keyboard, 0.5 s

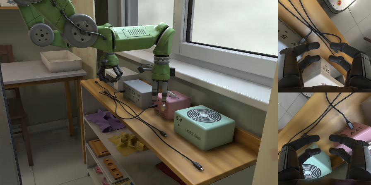R 86 334 870, 0 100 1, 15 -1 99, 20, tips 18 -18 131, 18 18 131, -18 18 130, -18 -18 131. L -149 353 1181, 0 100 1, -97 0 25, 21, tips 18 18 131, 18 -18 130, -18 -18 131, -18 18 131. Base. Camera 436, 0 33 94, 100 -1 0

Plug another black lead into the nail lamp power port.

R> d28 f11 s114 e28 x1 L> a18 f20 w20 k1 q26
